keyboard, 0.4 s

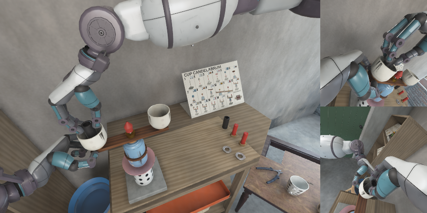R -230 257 295, -1 100 -1, -99 -1 -12, 21, tips 21 37 153, 34 77 155, 9 79 155. L -234 362 294, 88 37 31, 33 1 -94, 19, tips 24 -30 134, 25 -85 136, 9 -55 78. Camera 652, -6 59 80, 100 10 0

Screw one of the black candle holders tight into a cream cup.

R> f1 k1 e27 x15 L> x15
